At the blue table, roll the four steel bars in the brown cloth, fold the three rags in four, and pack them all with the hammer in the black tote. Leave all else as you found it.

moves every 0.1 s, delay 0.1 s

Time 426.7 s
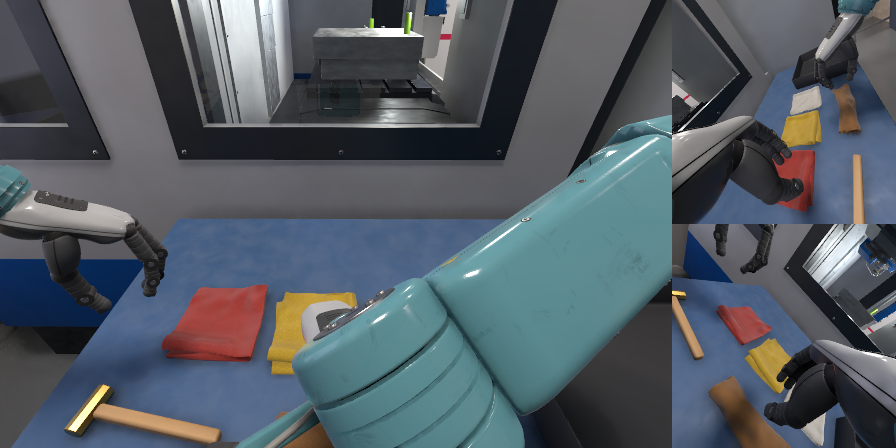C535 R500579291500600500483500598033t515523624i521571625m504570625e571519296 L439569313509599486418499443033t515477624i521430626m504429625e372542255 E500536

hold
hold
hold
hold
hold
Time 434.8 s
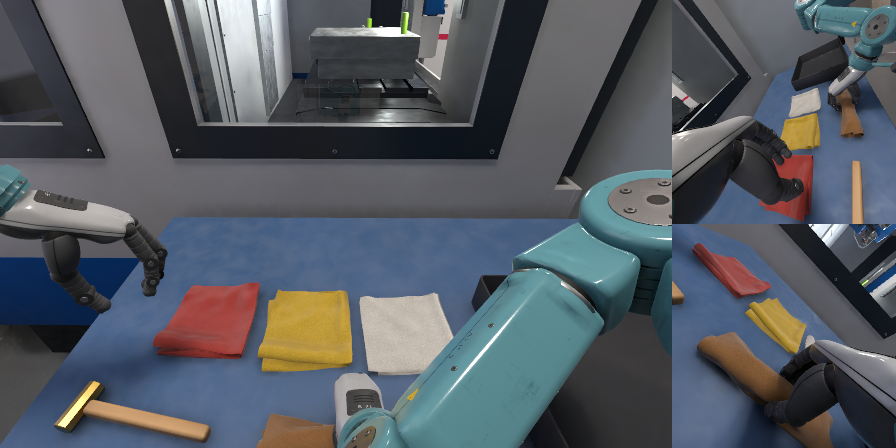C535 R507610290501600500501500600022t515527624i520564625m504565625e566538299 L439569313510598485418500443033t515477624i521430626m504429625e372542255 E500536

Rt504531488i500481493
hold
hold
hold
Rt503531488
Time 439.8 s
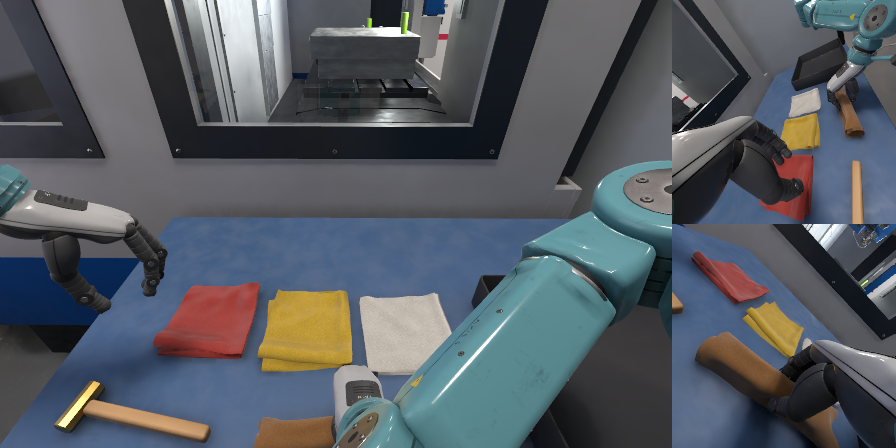C535 R506607291500600500501500600012t514531625i523558624m504559625e567537299 L439569313510598485418500443033t515477624i521430626m504429625e372542254 E500536

hold
hold
hold
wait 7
R500494500
R500491500
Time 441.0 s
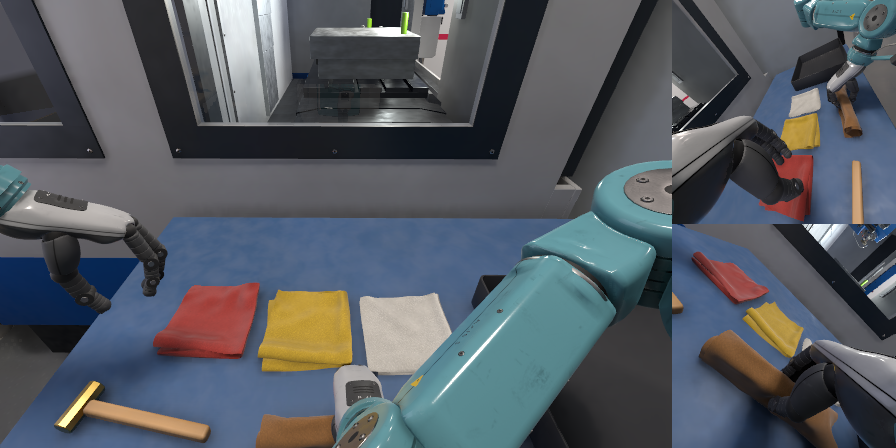C535 R506607290500600500501500600012t514531625i521558624m504559625e567537299 L439569313510598485418500443033t515477624i521430626m504429625e372542254 E500536

R500489501
R500489500500499500500i499482493
R500489500
R500487500
hold
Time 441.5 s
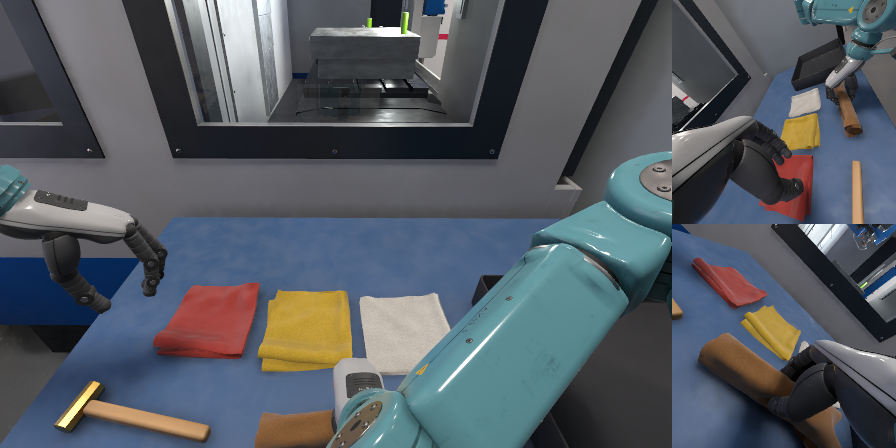C535 R506602291500600500500500600012t514531625i522558625m504559625e568534299 L439569313510598485418500443033t515477624i521430626m504429625e372542254 E500536

hold
R500497500
R500497500
hold
hold
hold
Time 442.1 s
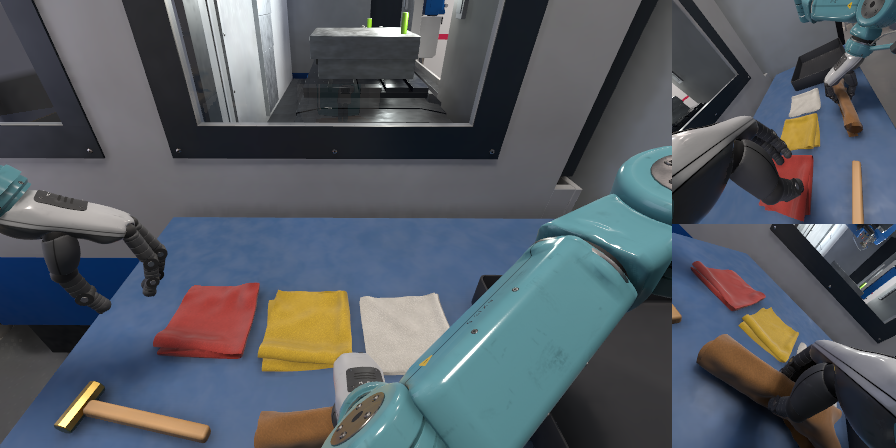C535 R506601291500600500500500600012t514531625i522558625m504559625e568533298 L439569313510598485418500443033t515477624i521430626m504429625e372542254 E500536

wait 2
R500494501
R500489502
R501484503e504488497
R502480504e508486497
R504475506e511483495
R506472509500501501500e516482494
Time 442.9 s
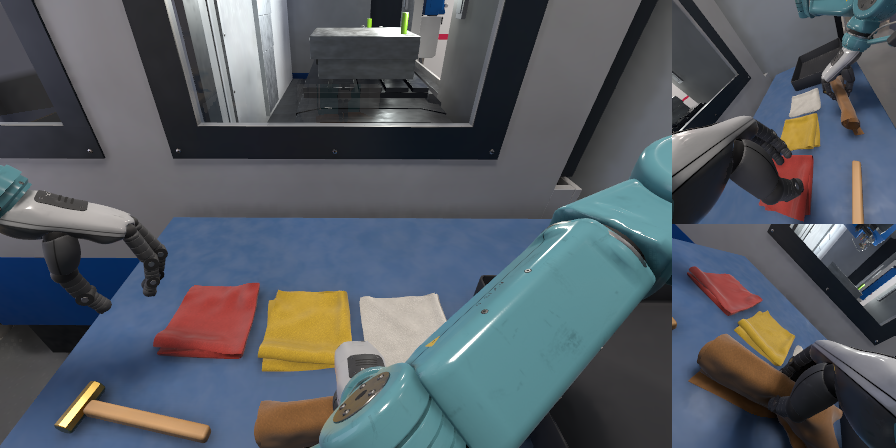C535 R507595293500600500500500600012t514531625i522558625m504559625e572528297 L439569313510598485418500443033t515477624i521430626m504429625e372542254 E500536

R509471511e519482492
R512472512e522485491
R516473514t505532487e527486489
R520475516e531488487
R525478516e534493485
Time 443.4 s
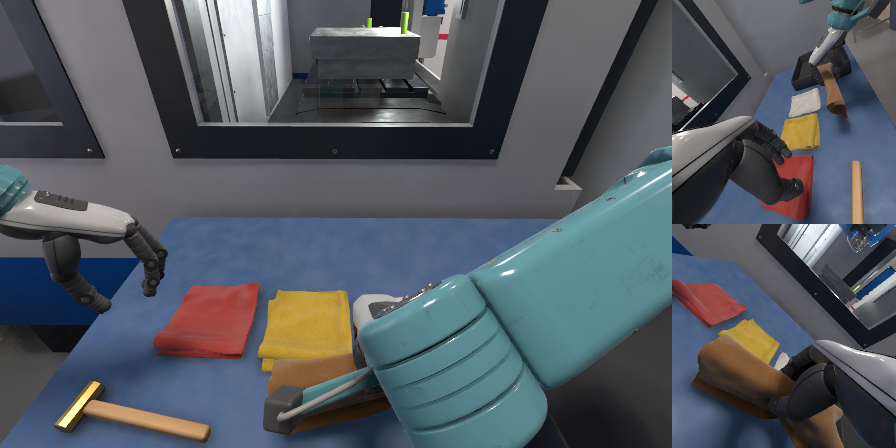C535 R513582299499600500501500600012t514531625i522558625m504559625e585521293 L439569313510598485418500443033t515477624i521430626m504429625e372542254 E500536

R529481516e538497483
R533484515e541498479
R537488514m500490496e541501476
R540491514e542506473
R543495513e544510469
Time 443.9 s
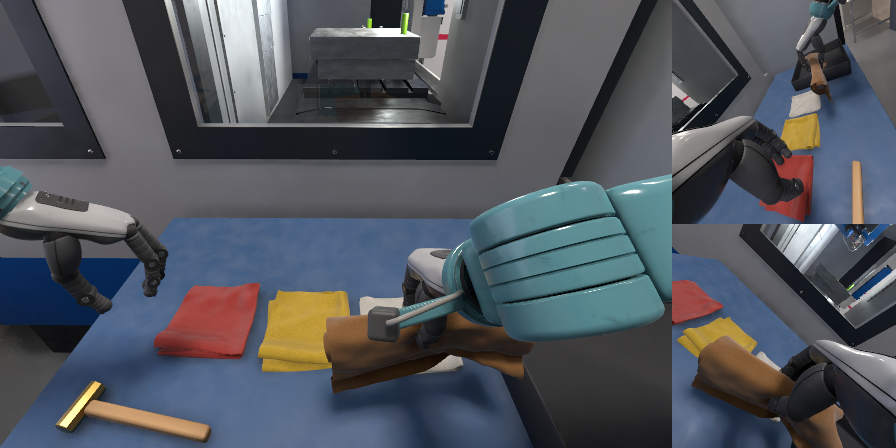C535 R530575307499600500501500600012t514532625i522558625m504559625e606522281 L439569313510598485418500443033t515477624i521430626m504429625e372542255 E500536

R544495513e541511466
R545495511e537512464
R544495510e533512463
R545497508e529513462
R545497507e526513461
